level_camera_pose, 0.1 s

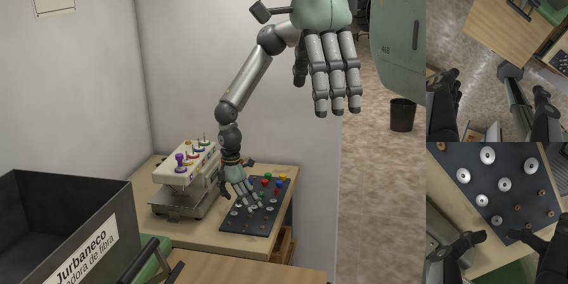R 19 748 1306, 0 100 0, 66 0 -75, 32, tips 0 -26 129, 23 103 129, 0 24 131, -23 103 129. L 139 180 624, 0 100 0, -16 0 99, 126, tips 0 76 145, 23 -74 147, 0 -74 147, -23 -74 147. Base. Camera 803, -3 37 93, 100 7 0
R505687577500600500566500425032t500500500i500500500m500500500r500500500 L535545406500600500484500599126t500500500i500500500m500500500r500500500 B500500500

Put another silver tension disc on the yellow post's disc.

R505689577500600500564500423032
